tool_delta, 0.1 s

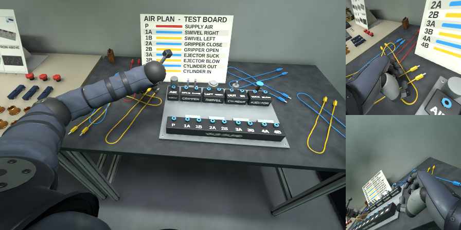R 556 409 242, -85 9 52, 50 -18 85, 11, tips 17 28 106, 18 65 107, 6 43 74, -10 40 66, -21 39 59. L -101 487 572, 19 94 30, 84 0 -54, 11, tips 17 -28 106, 18 -64 107, 6 -43 74, -10 -40 65, -21 -39 59. Base. Head 26 49. Camera 527, 0 75 66, 100 0 0

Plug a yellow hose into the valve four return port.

R501500501500500500501t500499501i500501500m500500501r500500500l501500501 L500495510504502491502t500501501i499498501m500500500r500500500l500500501 B500500500
